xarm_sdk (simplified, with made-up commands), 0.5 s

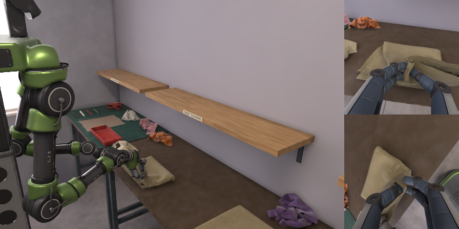R 471 -55 871, 47 9 -88, -71 -55 -44, 0, tips 0 0 142, 12 11 144, -12 10 146. L 461 88 872, 86 10 -51, 11 -99 0, 2, tips 0 22 144, 12 3 144, -12 2 144. Base. Camera -6 -1158 1607, 48 81 -33, 86 -51 0
right.set_servo_cartesian([471.1, -54.7, 870.8, -153.6, -11.3, -57.6])
right.set_gripper_position(0)
right.move_thumb(0.0, 0.4, 142.4)
right.move_index(11.5, 11.5, 143.6)
right.move_middle(-11.5, 10.3, 146.3)
left.set_servo_cartesian([461.0, 87.6, 872.4, 179.9, -59.6, 6.6])
left.set_gripper_position(17)
left.move_thumb(0.0, 21.8, 143.7)
left.move_index(11.5, 2.7, 144.1)
left.move_middle(-11.5, 1.7, 144.4)
base.move(0.0, 0.0, 0.0)

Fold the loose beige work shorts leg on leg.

right.set_servo_cartesian([434.9, -55.6, 831.5, -155.4, -11.9, -54.8])
right.set_gripper_position(3)
right.move_thumb(0.0, 17.8, 131.2)
right.move_index(11.5, 1.9, 139.4)
right.move_middle(-11.5, -8.3, 137.5)
left.set_servo_cartesian([424.9, 87.5, 833.0, 180.2, -58.2, 6.2])
left.set_gripper_position(0)
left.move_thumb(0.0, 1.2, 135.7)
left.move_index(11.5, 15.1, 136.9)
left.move_middle(-11.5, 15.2, 136.7)
